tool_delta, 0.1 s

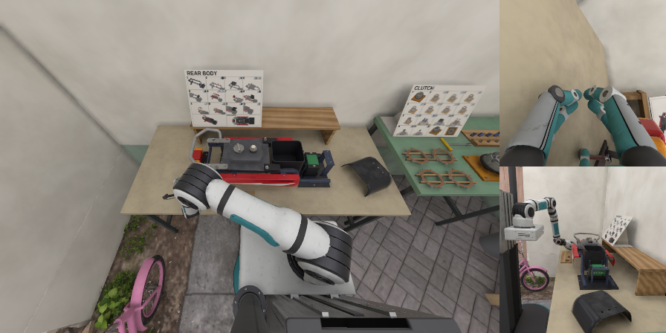R -389 858 456, -47 37 80, 78 -26 57, 83, tips 0 -16 146, 16 -5 147, 10 13 147, -65 97 130, -15 -5 147. Base. Head 0 57. Camera 906, 0 84 54, 100 0 0

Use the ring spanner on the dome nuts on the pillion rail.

R500500499500500500498i500500500m500500500r496492502l500500500 B500500500
